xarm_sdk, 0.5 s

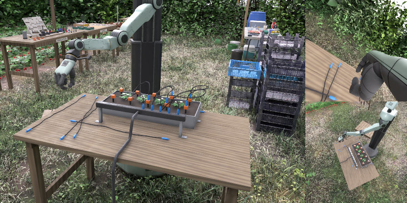R 612 -601 986, 5 -2 -100, 82 -58 5, 9, tips 22 36 128, 23 77 131, 8 52 89, -13 48 80. Base. Camera 2104 -454 1507, -90 21 -38, 22 98 3
arm.set_servo_cartesian([611.5, -601.4, 985.8, 176.9, -0.4, 54.7])
arm.set_gripper_position(69)
arm.move_thumb(22.4, 35.8, 128.5)
arm.move_index(23.4, 76.6, 130.6)
arm.move_middle(8.3, 52.0, 89.2)
arm.move_ring(-13.3, 48.5, 79.7)
base.move(0.0, 0.0, 0.0)

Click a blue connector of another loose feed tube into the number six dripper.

arm.set_servo_cartesian([612.5, -601.8, 985.0, 177.0, -0.4, 54.7])
arm.move_thumb(22.5, 35.5, 128.2)
arm.move_index(23.3, 76.6, 130.6)
arm.move_middle(8.3, 52.0, 89.4)
arm.move_ring(-13.3, 48.8, 79.6)
base.move(-39.3, 0.0, -0.2)
